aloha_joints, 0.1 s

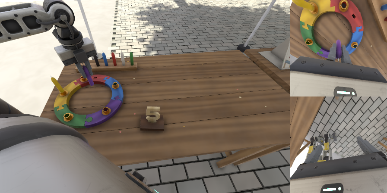R joints -6 104 31 120 -65 103 -142, 306 -352 287, 0 0 -100, 0 -100 0, 110. L joints 91 96 -91 117 -91 90 92, 315 437 135, 1 1 -100, 94 -34 0, 16. Torso joints 388. Base. Head 31 50. Camera 105 40 456, 55 33 -77, 52 -85 0
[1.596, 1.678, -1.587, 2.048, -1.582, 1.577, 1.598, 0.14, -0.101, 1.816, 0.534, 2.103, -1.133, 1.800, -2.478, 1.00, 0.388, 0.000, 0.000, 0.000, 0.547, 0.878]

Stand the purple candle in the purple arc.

[1.580, 1.683, -1.559, 2.260, -1.561, 1.588, 1.806, 0.00, -0.100, 1.815, 0.534, 2.103, -1.133, 1.800, -2.479, 1.00, 0.388, 0.000, 0.000, 0.000, 0.547, 0.878]
